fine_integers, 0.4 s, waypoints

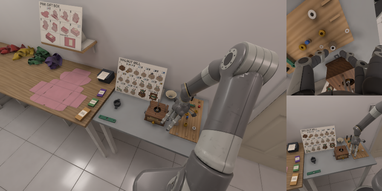R 528 -118 82, -3 4 -100, -54 84 5, 33, tips 0 -30 176, 30 123 159, 0 27 178, -30 122 159. Base. Camera 19 152 900, 67 -4 -74, -6 -100 0
52831,-11838,8232,8759,-30017,-779,3348,0,-2964,17561,3034,12266,15889,0,2714,17799,-3034,12220,15927,0,0,0

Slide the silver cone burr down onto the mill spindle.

52623,-12307,4845,9352,-29881,-688,3344,0,-2912,17558,3034,12537,15633,0,2679,17796,-3034,12463,15695,-20,0,4
